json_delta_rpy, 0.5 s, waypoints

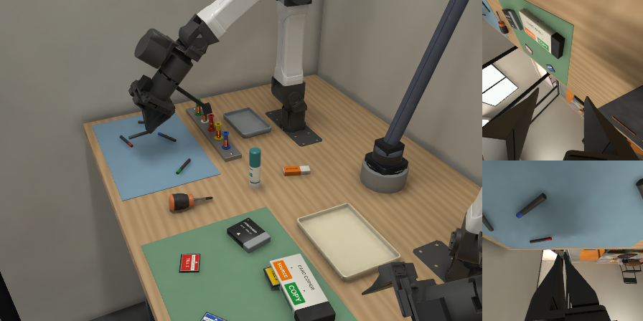R 433 -344 64, 62 -14 -77, 0 98 -18, 7. L 315 360 105, 60 -53 -59, 15 81 -57, 75. Camera 648 650 641, -34 -75 -56, -91 42 -1

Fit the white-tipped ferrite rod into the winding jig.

{"right": {"position": {"x": -57.9, "y": -6.2, "z": 63.8}, "rotation": {"roll": -21.2, "pitch": 21.2, "yaw": 25.1}, "grip": 0.00}}
